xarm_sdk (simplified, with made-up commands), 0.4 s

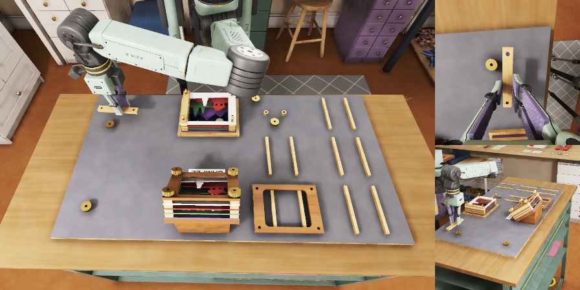R 445 -343 927, 0 0 -100, -95 30 0, 17. Base. Camera 997 -160 1508, -52 10 -85, 22 98 -2
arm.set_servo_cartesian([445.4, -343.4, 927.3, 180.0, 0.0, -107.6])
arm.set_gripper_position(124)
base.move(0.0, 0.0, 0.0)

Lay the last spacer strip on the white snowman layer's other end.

arm.set_servo_cartesian([467.7, -256.9, 969.1, 179.9, 0.0, -132.8])
arm.set_gripper_position(82)
base.move(-0.1, 0.1, 0.0)
